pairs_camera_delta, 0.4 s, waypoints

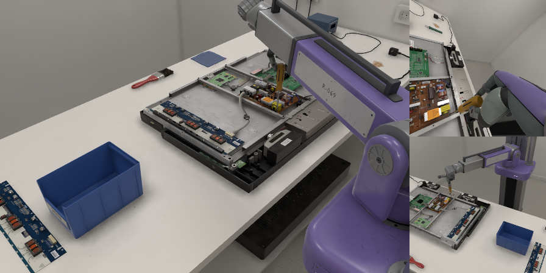R 254 -227 1224, 2 80 60, 100 3 -7, 2, tips 15 30 121, 16 62 122, 7 32 70, -8 29 64, -17 31 57. Camera 1596, -2 -80 -59

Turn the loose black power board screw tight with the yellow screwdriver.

position x=+0 y=-3 z=-2 rotation rx=-0.4 ry=-10.0 rz=-7.4 grip=-2 thumb thumb_x=+4 thumb_y=+32 thumb_z=-16 index index_x=+6 index_y=-31 index_z=-12 middle middle_x=+0 middle_y=+0 middle_z=+1 ring ring_x=+0 ring_y=+0 ring_z=-1 little little_x=+1 little_y=+0 little_z=+1
